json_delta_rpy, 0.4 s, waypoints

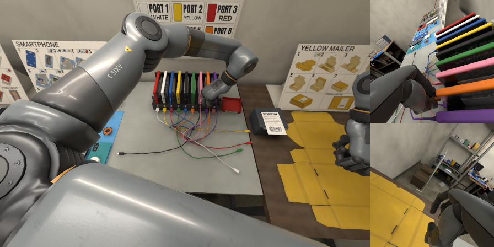R 383 -377 175, 3 -9 -100, -98 -20 -1, 8, tips 18 29 108, 25 64 109, 6 44 75, -13 40 67. L 552 53 92, 8 -1 -100, 65 -76 6, 0, tips 12 -35 124, 24 -49 124, 6 -49 124, -14 -43 56. Base. Head 18 58. Camera 116 22 577, 51 17 -84, 31 -95 0

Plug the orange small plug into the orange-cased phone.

{"right": {"position": {"x": 0.6, "y": -0.6, "z": -0.4}, "thumb": {"thumb_x": 0.1, "thumb_y": 0.0, "thumb_z": -0.1}, "index": {"index_x": 0.4, "index_y": 0.0, "index_z": 0.0}, "middle": {"middle_x": 0.0, "middle_y": 0.4, "middle_z": 0.4}, "ring": {"ring_x": -0.3, "ring_y": -0.1, "ring_z": -1.7}}, "left": {"position": {"x": 8.0, "y": 1.8, "z": -0.1}, "rotation": {"roll": 0.1, "pitch": -0.2, "yaw": -0.6}, "thumb": {"thumb_x": 9.1, "thumb_y": -36.5, "thumb_z": -17.1}, "index": {"index_x": -1.0, "index_y": 16.7, "index_z": -7.9}, "middle": {"middle_x": 0.0, "middle_y": 14.9, "middle_z": -9.9}, "ring": {"ring_x": 0.0, "ring_y": 0.0, "ring_z": -0.1}}, "base": {"forward": -0.2, "left": 0.0, "turn_left": 0.0}, "head": {"pan": 0.1, "tilt": 0.0}}
